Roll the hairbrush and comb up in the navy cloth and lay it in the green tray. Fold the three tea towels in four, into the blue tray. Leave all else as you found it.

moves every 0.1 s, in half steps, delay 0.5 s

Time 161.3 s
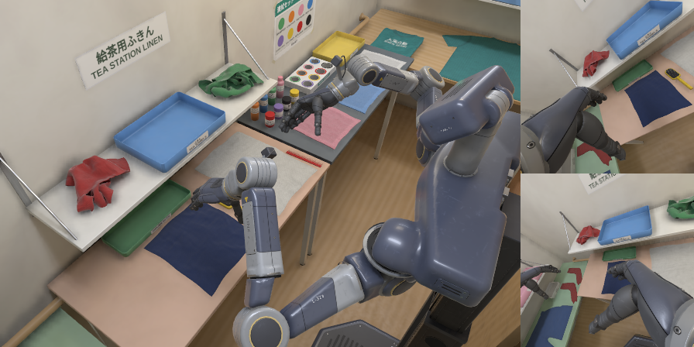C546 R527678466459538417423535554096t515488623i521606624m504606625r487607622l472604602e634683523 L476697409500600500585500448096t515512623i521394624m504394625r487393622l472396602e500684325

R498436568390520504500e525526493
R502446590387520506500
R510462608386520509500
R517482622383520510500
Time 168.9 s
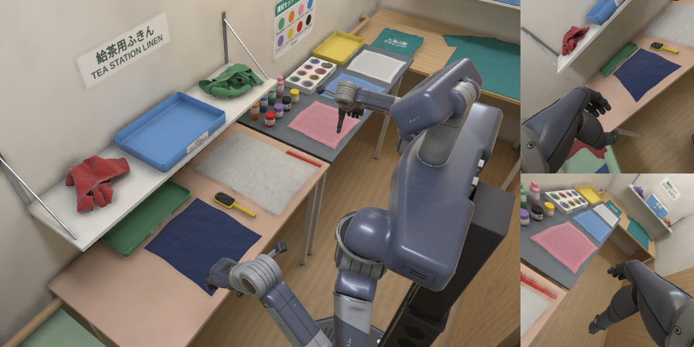C546 R578748561500600500552500585096t515488623i521606624m504606625r487607622l472604602e637708523 L476738381500600500575500433042t515481624i521425625m504425625r488424622l472423610e533728313

B527500500
B517500500
hold
hold
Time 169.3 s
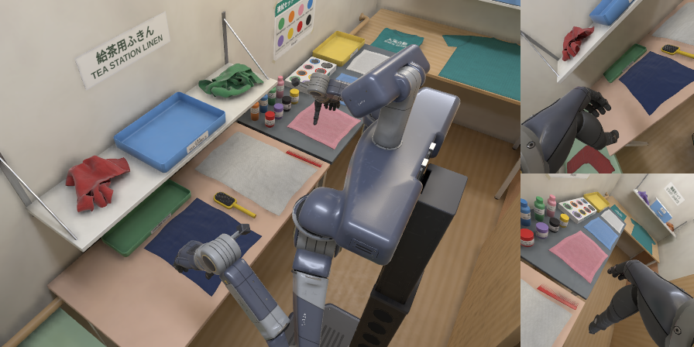C546 R556748575500600500553500585096t515488623i521606624m504606625r487607622l472604602e618708535 L454738394500600500575500434042t515481624i521425625m504425625r488424622l472423610e514728325

hold
hold
hold
hold
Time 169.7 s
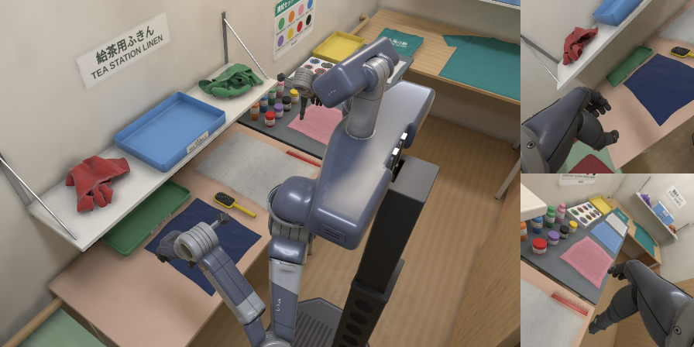C546 R549748579500600499553500585096t515488623i521606624m504606625r487607622l472604602e612708539 L447738399500600500575500433042t515481624i521425625m504425625r488424622l472423610e508728329

hold
hold
hold
hold
